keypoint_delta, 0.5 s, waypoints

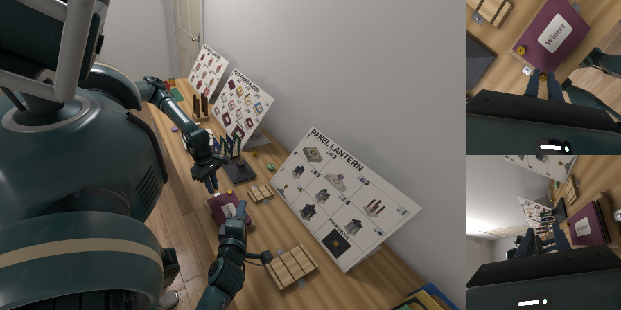R 68 544 378, 24 19 95, 12 97 -22, 36. L -31 625 524, 25 95 -18, -58 0 -81, 17. Base. Camera 714, 4 66 75, 100 -7 0

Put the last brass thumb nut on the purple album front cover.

R500500500 L505509492505501507496501495 B500500500
